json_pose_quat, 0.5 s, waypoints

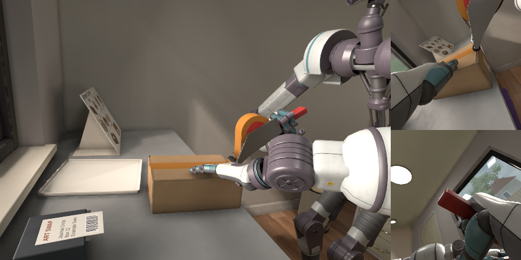R 446 97 1034, 20 97 12, 61 -22 76, 31, tips -2 -2 150, 30 48 86, 8 51 81. L 703 163 838, 9 -23 -97, -32 92 -25, 36, tips 72 -128 91, 38 -177 120, 7 -191 124. Base. Camera 971 653 1177, -32 -91 -25, -95 32 7
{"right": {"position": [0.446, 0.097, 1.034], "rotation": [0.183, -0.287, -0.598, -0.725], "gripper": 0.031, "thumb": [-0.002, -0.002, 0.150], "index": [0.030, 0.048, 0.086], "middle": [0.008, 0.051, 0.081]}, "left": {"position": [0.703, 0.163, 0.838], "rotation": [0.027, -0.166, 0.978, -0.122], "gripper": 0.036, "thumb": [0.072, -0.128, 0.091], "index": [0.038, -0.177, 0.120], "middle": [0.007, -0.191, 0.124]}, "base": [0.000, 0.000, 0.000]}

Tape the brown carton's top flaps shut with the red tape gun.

{"right": {"position": [0.420, 0.101, 1.009], "rotation": [0.130, -0.218, -0.618, -0.745], "gripper": 0.032, "thumb": [-0.006, -0.001, 0.149], "index": [0.029, 0.051, 0.080], "middle": [0.006, 0.052, 0.083]}, "left": {"position": [0.701, 0.166, 0.827], "rotation": [0.018, -0.166, 0.982, -0.093], "gripper": 0.021, "thumb": [0.072, -0.128, 0.092], "index": [0.038, -0.172, 0.125], "middle": [0.007, -0.175, 0.140]}}
